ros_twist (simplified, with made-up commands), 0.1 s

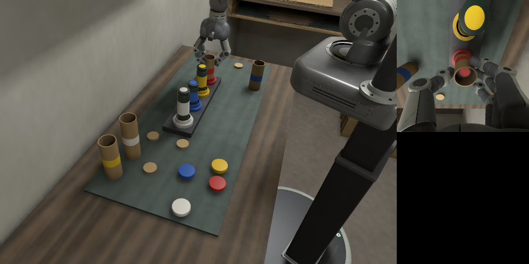R 565 2 137, 6 2 -100, 90 43 6, 43, tips 0 -30 175, 30 22 176, 0 37 179, -30 20 176. Base. Camera -109 875 720, 47 -58 -67, -75 -67 5

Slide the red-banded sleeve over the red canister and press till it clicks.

twist: {linear: {x: 0.000, y: 0.005, z: -0.041}, angular: {x: 0.00, y: 0.00, z: 0.00}}
gripper: {position: 0.028}
thumb: {thumb_x: 0.000, thumb_y: 0.000, thumb_z: 0.000}
index: {index_x: 0.000, index_y: 0.000, index_z: 0.000}
middle: {middle_x: 0.000, middle_y: 0.000, middle_z: 0.000}
ring: {ring_x: 0.000, ring_y: 0.000, ring_z: 0.000}
cmd_vel: {linear: {x: 0.000, y: 0.000}, angular: {z: 0.00}}
